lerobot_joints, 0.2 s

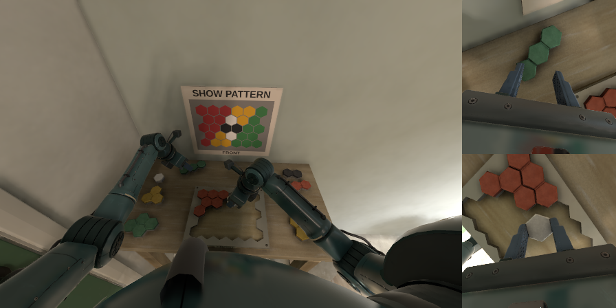R joints 16 18 -32 108 30 -90 -12, 431 -88 68, 24 29 -93, 77 -64 0, 39. L joints 46 1 -22 51 31 -73 -34, 637 81 65, 29 -33 -90, -75 -67 0, 50. Torso joints 474. Base. Head -11 44. Camera 110 -16 606, 71 -14 -69, -20 -98 0
{"right_j1.pos": 16.4, "right_j2.pos": 18.3, "right_j3.pos": -31.5, "right_j4.pos": 108.5, "right_j5.pos": 30.4, "right_j6.pos": -90.3, "right_j7.pos": -11.6, "right_grip.pos": 35, "left_j1.pos": 46.1, "left_j2.pos": 1.1, "left_j3.pos": -21.8, "left_j4.pos": 51.0, "left_j5.pos": 30.7, "left_j6.pos": -72.7, "left_j7.pos": -33.8, "left_grip.pos": 46, "t1.pos": 473.6, "forward.pos": 0.0, "left.pos": 0.0, "turn_left.pos": 0.0, "pan.pos": -11.3, "tilt.pos": 43.6}

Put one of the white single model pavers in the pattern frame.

{"right_j1.pos": 17.4, "right_j2.pos": 15.3, "right_j3.pos": -32.7, "right_j4.pos": 105.6, "right_j5.pos": 26.6, "right_j6.pos": -89.4, "right_j7.pos": -7.9, "right_grip.pos": 27, "left_j1.pos": 48.4, "left_j2.pos": 0.8, "left_j3.pos": -21.2, "left_j4.pos": 44.9, "left_j5.pos": 29.7, "left_j6.pos": -69.1, "left_j7.pos": -32.8, "left_grip.pos": 46, "t1.pos": 473.6, "forward.pos": -0.3, "left.pos": 0.0, "turn_left.pos": 0.0, "pan.pos": -11.3, "tilt.pos": 43.6}
